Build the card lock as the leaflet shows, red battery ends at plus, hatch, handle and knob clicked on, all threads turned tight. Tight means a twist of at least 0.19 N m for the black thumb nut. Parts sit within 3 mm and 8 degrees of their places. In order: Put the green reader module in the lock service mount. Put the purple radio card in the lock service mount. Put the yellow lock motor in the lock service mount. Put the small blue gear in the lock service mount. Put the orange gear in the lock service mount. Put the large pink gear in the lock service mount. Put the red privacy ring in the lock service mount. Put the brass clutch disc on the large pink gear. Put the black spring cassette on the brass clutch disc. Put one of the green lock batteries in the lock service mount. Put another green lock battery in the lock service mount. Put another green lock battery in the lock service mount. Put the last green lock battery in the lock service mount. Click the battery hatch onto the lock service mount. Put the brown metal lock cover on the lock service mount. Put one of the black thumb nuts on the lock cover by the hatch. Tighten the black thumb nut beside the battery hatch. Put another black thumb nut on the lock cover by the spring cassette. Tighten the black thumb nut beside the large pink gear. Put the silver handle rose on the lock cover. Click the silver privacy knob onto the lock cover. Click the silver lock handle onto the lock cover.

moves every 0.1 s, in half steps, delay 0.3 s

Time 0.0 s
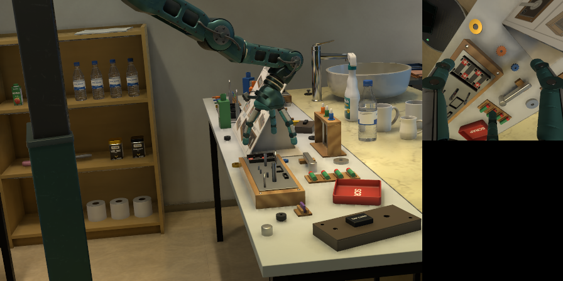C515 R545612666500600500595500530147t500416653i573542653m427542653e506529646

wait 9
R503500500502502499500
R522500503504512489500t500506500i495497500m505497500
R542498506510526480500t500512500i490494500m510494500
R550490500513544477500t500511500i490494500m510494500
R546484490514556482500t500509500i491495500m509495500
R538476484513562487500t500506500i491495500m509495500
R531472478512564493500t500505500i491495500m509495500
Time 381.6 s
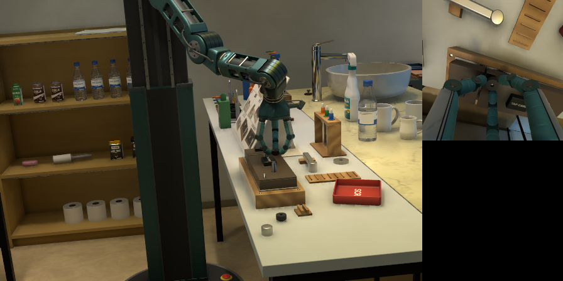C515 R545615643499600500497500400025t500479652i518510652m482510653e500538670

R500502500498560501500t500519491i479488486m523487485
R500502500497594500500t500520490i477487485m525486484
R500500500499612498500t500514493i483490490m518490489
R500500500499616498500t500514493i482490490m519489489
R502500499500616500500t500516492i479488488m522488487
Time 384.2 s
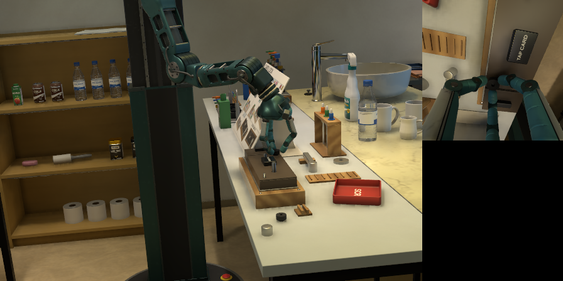C515 R545614643499600500402499519025t500479652i518510652m482511653e480557692

R502500499502384499500t500498501i502501501
R502500499502384499500
R502500499502384499500t500501500i500500501m501500500
R500498500501384502500t500505500i496498500m504498500
R500498500501386502500
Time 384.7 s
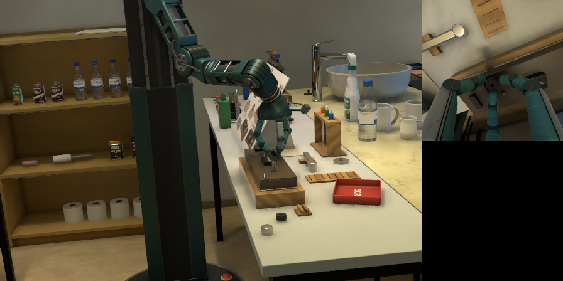C515 R545614643499600500432500427030t500476652i520512652m479512652e488550679

R501502502503408500500t500505500i495497500m504498500
R501506502502438499500t500500499i496498500m504498500
R498504501500480500500t500503499i498499499m502499499
R497502500500518500500t500510496i489494494m512493494
R499502498500560500500t500517492i483490489m519489488
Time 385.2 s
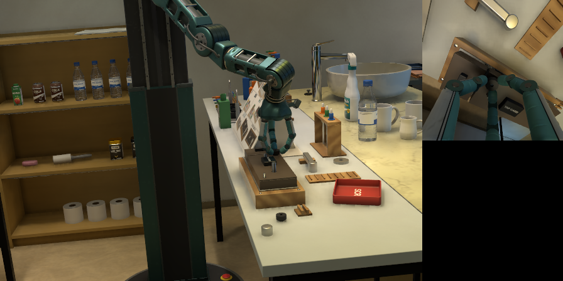C515 R545615643499600501517501401022t500480653i516510653m483510652e503535668

R499502498498594501500t500517492i481489489m520488488
R499500498498612501500t500518491i480488487m522487486
R497500500499618498500t500519490i478487485m524486484
R497500500499620498500t500520490i477487485m526485483
R497500502500620500500
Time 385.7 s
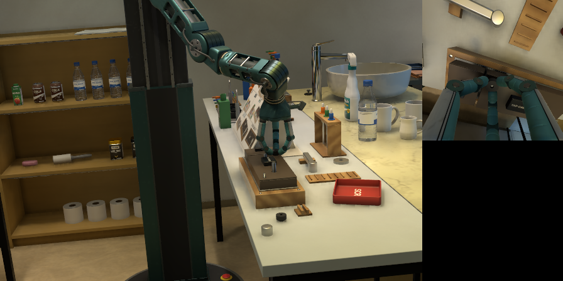C515 R545615643499600500477500403018t500482652i514508651m484509652e499539670

R500500503499620498500
R501500502497618500500t500521488m524486484
R504500502497620500500
R503500498497618500500i476486484m522487485
R500500500499594498500t500519490i475486483m524486483
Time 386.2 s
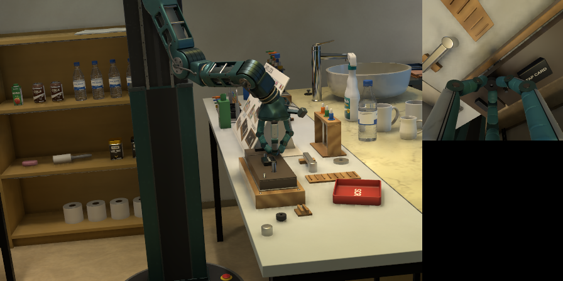C515 R544615643499600501405499468018t500481653i514508651m485508651e485553683

R500500500499562498500
R502500499497532500500
Ri476486484m524486484
R499500498500504500500
hold
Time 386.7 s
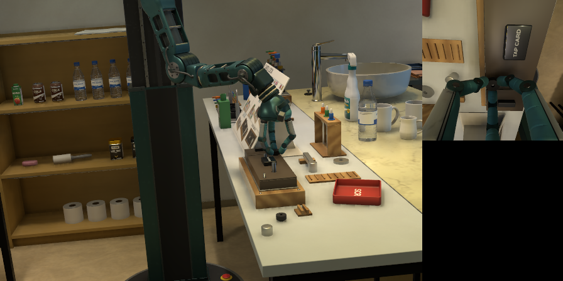C515 R545615643500600501410499544018t500483651i516509652m485509651e480558693

Rt500515493i478488487m521489488
R499500498500504500500t500506497i490495495m509495495
Rt500500499i500500501m499500500
R499498498500492500500t500499500i501500500
R497494500500472500500t500499500i501501500m499501500
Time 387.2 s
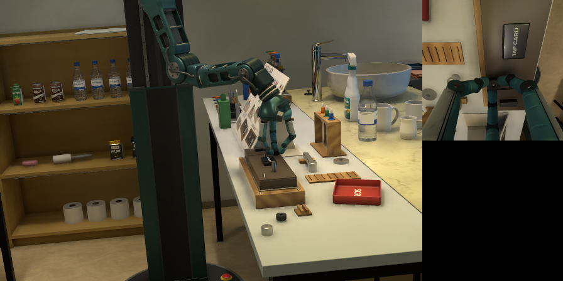C515 R545615643500600501411499546018t500484651i516509652m485509651e479558693

R497494500500440500500t500498499i501501499m499501499
R497498500501408502500t500497499i502501499m498501499
R499500498501390502500i502501500
R502498499502384499500t500499500
R502498499502382499500
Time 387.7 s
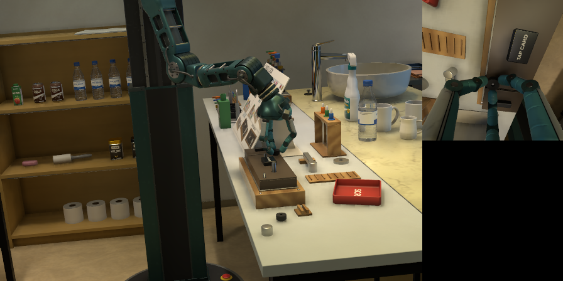C515 R545614643499600500402499520024t500480651i518511652m482510651e480557692

R502500499502384499500m500500501
R502500499502384499500t500498501i501501500m499501501
R502500499502384499500t500498502i499500501m498501502
R502498499503384500500t500502501i496498500m502499501
R500498500503388500500t500503501m503498501
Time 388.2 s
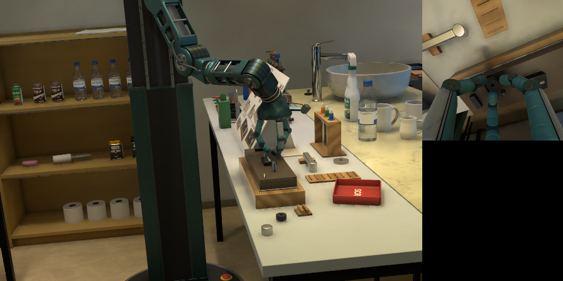C515 R545615643499600500432499427027t500478651i520512652m481511651e488550679

R501500502503408500500t500505500i495497500m504498500
R500506503500438500500t500499500i496498500m505497500
R498506501500480500500t500503498i497498498m504498498
R499504498500518500500t500510496i490494494m512493493
R499502498500560500500t500517492i482489488m520488487
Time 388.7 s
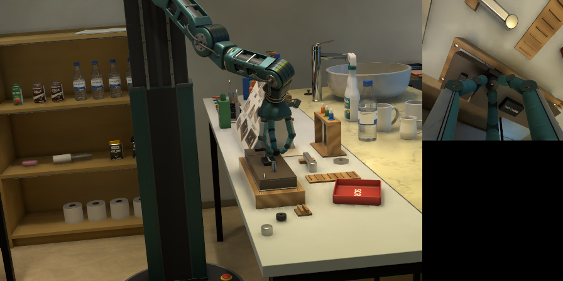C515 R545615643499600501517501401022t500480653i516509653m483510653e503535668

R500502500498594501500t500519491i478487486m523486485
R499500498498612501500t500520489i477486484m525485483
R498500501500618500500i478487485
R500500503499618498500t500521489i479488486m523486484
R502500503499620498500m523486485
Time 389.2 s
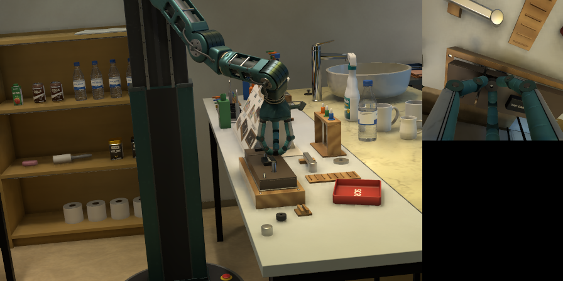C515 R545615642498600500477500403018t500481652i514508651m485509652e499539670

R500500500497620500500i477486485
R498500501499620498500
R501500502497620500500
R502500499497618500500
R501500502499592498500
